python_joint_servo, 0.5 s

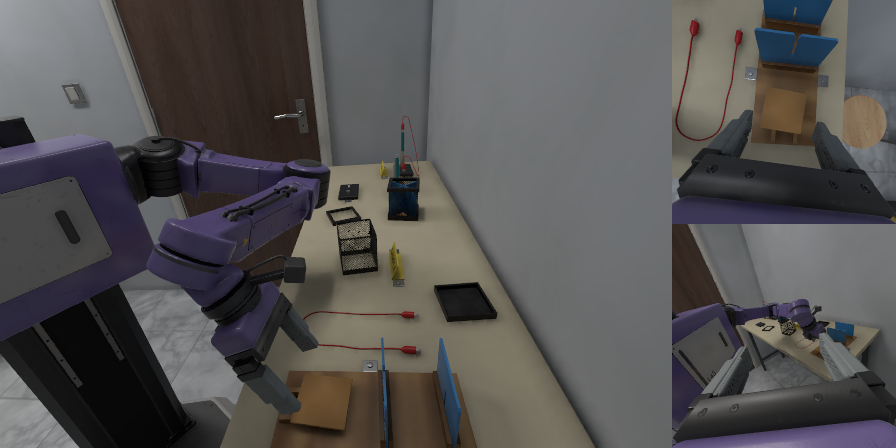R joints 148 104 44 132 2 -68 133, 352 -173 301, 2 100 -7, 100 -3 -4, 94. L joints 71 45 106 120 6 130 49, 498 173 75, 39 23 -89, 50 -87 0, 84. Torso joints 663. Base. Camera 749 7 444, -60 65 -47, 76 64 -9
right.servo_j([2.584, 1.813, 0.764, 2.307, 0.034, -1.192, 2.320])
right.gripper.move(0.094)
left.servo_j([1.241, 0.787, 1.858, 2.090, 0.097, 2.268, 0.862])
left.gripper.move(0.084)
torso.move(0.663)
base.move(0.000, 0.000, 0.000)

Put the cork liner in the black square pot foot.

left.servo_j([1.218, 0.784, 1.854, 2.085, 0.090, 2.249, 0.876])
